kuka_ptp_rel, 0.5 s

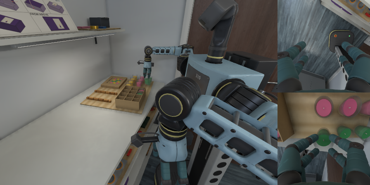R joints 83 120 -81 116 -86 90 -75, 259 -538 133, 0 0 -100, -33 -94 0, 21, tips 19 -18 130, 19 19 130, -19 19 130, -19 -19 130. L joints 122 89 -101 131 -76 105 -47, 331 330 209, 0 0 -100, 0 -100 0, 76, tips 19 46 131, 19 -46 131, -19 -46 131, -19 46 131. Torso joints 703. Base. Camera 423 534 555, -7 -87 -48, -100 8 1

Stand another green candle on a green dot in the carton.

R: PTP_REL {A1 -2.36, A2 -15.79, A3 7.23, A4 4.33, A5 1.46, A6 3.83, A7 20.42}
R: GRIP(6.3)
R: SET_thumb({thumb_x 0.0, thumb_y 3.1, thumb_z -1.0})
R: SET_index({index_x 0.0, index_y -4.0, index_z -2.0})
R: SET_middle({middle_x 0.0, middle_y -4.0, middle_z -1.9})
R: SET_ring({ring_x 0.0, ring_y 3.1, ring_z -1.0})
L: GRIP(76.1)
